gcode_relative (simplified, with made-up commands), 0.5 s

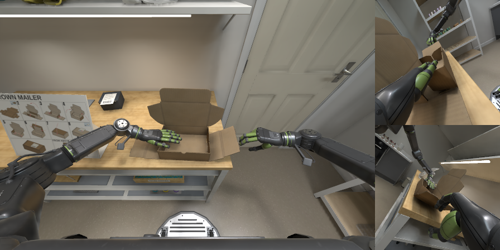R 418 -281 921, 14 55 -82, 20 80 57, 51, tips 15 14 124, 23 80 126, 6 80 125, -10 40 66, -22 39 60. L 436 123 864, -13 -39 -91, -10 92 -37, 29, tips 55 -104 74, 27 -144 97, 5 -153 102, -18 -145 97, -40 -124 83. Base. Head 0 48. Camera 97 -2 1423, 67 0 -74, 0 -100 0

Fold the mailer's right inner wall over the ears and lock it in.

T1 G91 G1 X3.1 Y44.2 Z14.4 A7.5 B-2.1 C-0.4 S51.8
T2 G91 G1 X0.0 Y0.0 Z0.0 A0.0 B0.0 C0.0 S31.0
T2 M100 (little) 0.0 1.5 2.7
